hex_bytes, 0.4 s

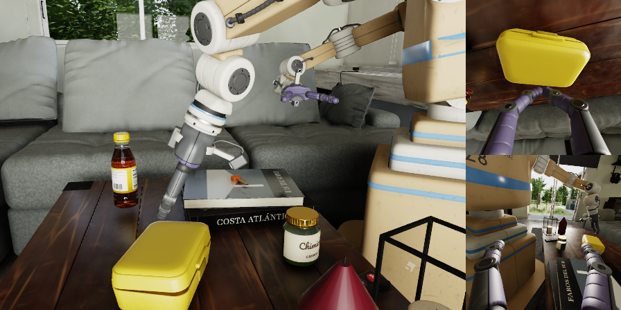R 215 118 1020, 15 7 -99, -99 -3 -16, 126, tips 0 -74 146, 0 74 147. L -109 241 543, -42 91 -2, 3 0 -100, 0, tips 0 6 145, 0 -8 146. Camera 721, 0 26 96, 100 -1 0

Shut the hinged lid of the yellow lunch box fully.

800800800800800800000800800800800800800A3084991E800800800FF3800800800800800800
